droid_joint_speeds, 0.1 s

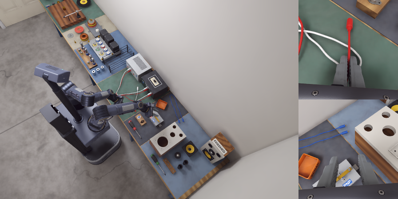R joints -24 5 -45 113 108 -27 74, 461 -471 255, 52 -48 -70, -68 -73 0, 34. L joints 96 -80 130 117 133 50 58, 365 -167 28, 30 -59 -74, -89 -45 0, 3. Torso joints 530. Base. Camera -70 -846 1779, 34 30 -89, 72 -69 4

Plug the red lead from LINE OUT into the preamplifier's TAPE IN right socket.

[0.00, 0.00, 0.00, 0.00, 0.00, 0.00, 0.00, 0.69, -0.01, 0.02, -0.01, 0.03, -0.01, 0.00, 0.00, 0.82, 0.000, 0.000, 0.000, 0.00]
